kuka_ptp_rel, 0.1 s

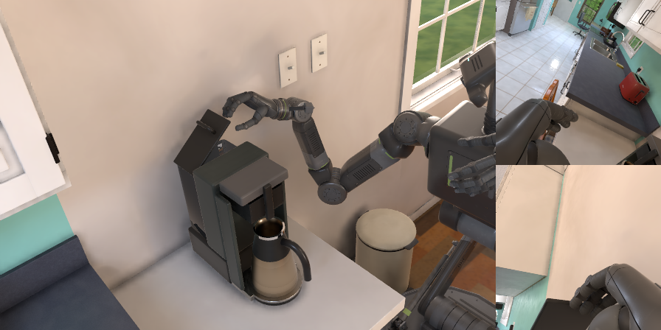R joints 36 32 44 122 45 -57 15, 467 -510 428, 97 6 -22, 23 -43 88, 29, tips 15 25 124, 22 68 125, 4 69 125, -12 69 122, -27 71 110. L joints 120 39 -39 135 85 -102 146, 322 61 500, 35 -83 -44, -90 -42 8, 96, tips 15 12 123, 21 -106 124, 4 -106 125, -13 -107 122, -28 -104 102. Torso joints 209. Camera 1113 455 1115, -46 -66 -59, -77 63 -10

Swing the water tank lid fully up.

R: PTP_REL {A1 0.02, A2 -0.95, A3 -0.39, A4 -1.64, A5 0.93, A6 1.37, A7 -0.42}
